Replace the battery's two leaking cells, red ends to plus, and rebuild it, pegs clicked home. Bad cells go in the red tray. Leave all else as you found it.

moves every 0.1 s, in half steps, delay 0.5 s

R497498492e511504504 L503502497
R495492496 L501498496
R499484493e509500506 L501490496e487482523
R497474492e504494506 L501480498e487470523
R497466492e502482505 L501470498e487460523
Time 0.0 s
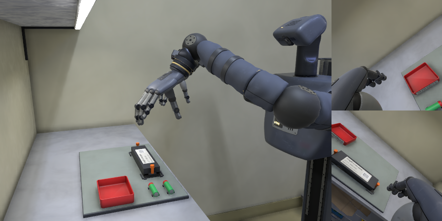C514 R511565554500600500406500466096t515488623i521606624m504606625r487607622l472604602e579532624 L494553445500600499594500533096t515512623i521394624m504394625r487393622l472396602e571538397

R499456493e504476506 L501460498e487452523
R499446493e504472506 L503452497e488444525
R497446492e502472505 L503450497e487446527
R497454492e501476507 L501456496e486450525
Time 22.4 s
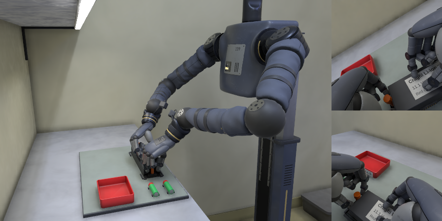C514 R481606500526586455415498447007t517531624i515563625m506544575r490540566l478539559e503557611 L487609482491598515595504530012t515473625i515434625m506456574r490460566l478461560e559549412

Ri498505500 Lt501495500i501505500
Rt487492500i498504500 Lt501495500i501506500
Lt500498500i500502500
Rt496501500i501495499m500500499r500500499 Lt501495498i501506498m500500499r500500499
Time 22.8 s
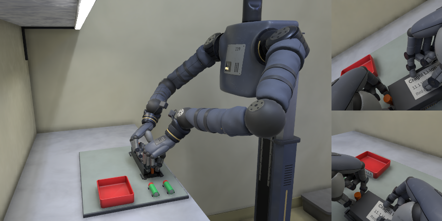C514 R481606500526586455416498447009t516531624i515566626m506544575r490540566l478539559e503557611 L487609482491598515595504530005t514467625i515438626m506456574r490460566l478461560e559549412

Rt499511497i502485496m500500497r500500497l501501498 Lt501490496i501509496m500500497r500500497l501500497
Rt501522492i504475491 Lt501494498i501506498
Rt501527489i505473488m500500497r500500497l501501497 Lt501496498i501504498m500500497r500500497
Rt498516493i502487494m500500497r500500497 Lt501496499m500500497r500500497l500499498
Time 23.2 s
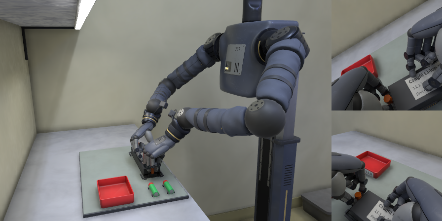C514 R481606500526586455416498446009t516531624i515567625m506544575r490540566l478539559e503557611 L487609482491598515595504530000t515464625i516442626m506456574r490460566l478461560e559549412

Rt497509497i501494498m500500497r500500497l500500498 Lt501494498i501506498m500500497
Rt496505499i500497500m500500497r500500497l500500498 Lt501495499i501504499m500500497r500499498l500499498
Rt496500501i500501502m500500497r500500497l500500498 Li500504499
Rt495497501i499504502m500500497l500501498
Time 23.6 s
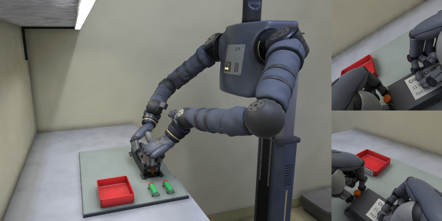C514 R481607501527586456416499446000t520541621i517551621m506544572r490540564l479540557e503557611 L487609482491599515595504530000t515463624i516442626m506456572r490460563l479461557e559549412

Rt495495502i499507503m500500497r500501498l500501498 Lt501494498i501506498
Rt494494502i498509503 L497500497t501495499i501505499
Rt494493503m499500500r500501500l501500500 L497494497
Rt494492503i498510504m500500502r500501502l501499502 L497490497t501494498i501506498
Rm500500503r500500503l500499503 L497490497t501493498i501507498m500500499r500499499l500500499e477494510
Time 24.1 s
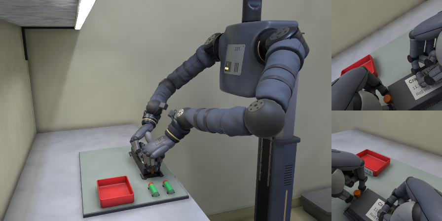C514 R481607501526586456415499447000t521541621i517550621m507544568r490540560l479540554e503557611 L487609482491599515595504530000t515463624i516442625m506456568r490459561l479460555e559549412

Ri498510504m500500503r500500503l500499503 L496488499t501492497i501508497m500500498r500499498l500499499
Rt494491503m500500503 L496486499t502491497i501509497m500500497l500499498
Rm500500503r500500502l501500502 L497484497t503490497i502510497r499499497
Rt494491502 L500488496t503490497m500499498l500499498
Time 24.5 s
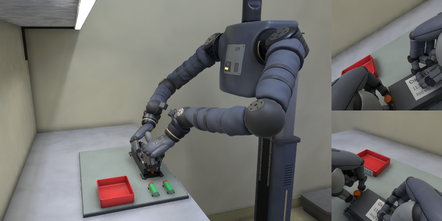C514 R481607501526586456415499447000t521540621i517552621m506544566r490541558l479541553e503557611 L487609482492599515595504530000t515464625i516442626m506456567r490459560l479460554e559549411

Rr500499502 L500490496t502493498i501506498
Ri498510503m500500501 L497490497t501496499i500504499m500499500r500500501l501500500
L498488495m500501502l501501502
Ri498511504l500499501 L498490495m500501503r500501502
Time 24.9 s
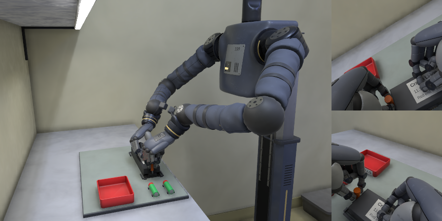C514 R481607501526586456415499447000t521540622i517552622m506544570r490541562l479540556e503557611 L487605482491598515595504530000t514463624i516443625m507456565r490458559l478459553e558547411

Rm500500501 L497498497r500501502l500501502
hold
hold
hold
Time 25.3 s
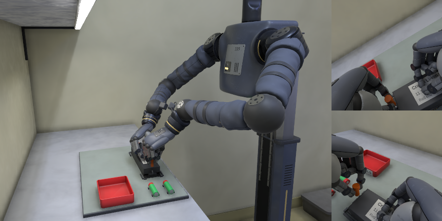C514 R481607501526586456415498447000t521539622i517552621m506544571r490540564l479540557e503557611 L487602482491598515595504530000t515463624i516442626m507455564r490458557l478458552e558545410

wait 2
L495506496
L495508496
L497506497
hold
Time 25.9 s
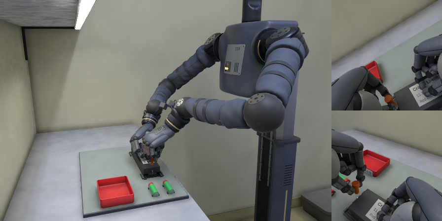C514 R481607501526586456415498447000t521539622i517552622m506544572r490540564l479539558e503557611 L487600482491599515595504530000t515464624i516442626m507456567r490459560l478460554e558545410

hold
R504506501 L488506480502500501500
R502482505t495491503i498512504m500500501r500500501 L478508463503500503500
R494468519506502502500t496492502i498510502r500500502l500500501 L468514446504500506500
R488462540509506506500t499495501i499505501m500500502e498456553 L467522437503500508500e502492494
R483472564516512509500i500503500l500500501 L473534448
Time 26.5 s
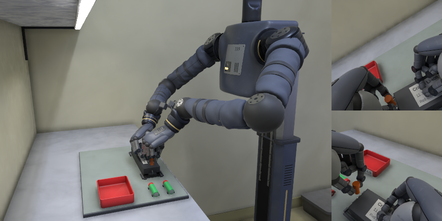C514 R481607501526586456415498447000t521539622i517552622m506544572r490540564l479539558e503557611 L487601482491599515595504530000t515464624i516442626m507456567r490459560l478460554e558545410

R478486582521518513500i500502500 L481540467i501505498m500500501
R474496591525520514500 L491540484t501495499i501506498
R474502593525520514500 L498530495i501505498
R476504583525520514500 L501526498
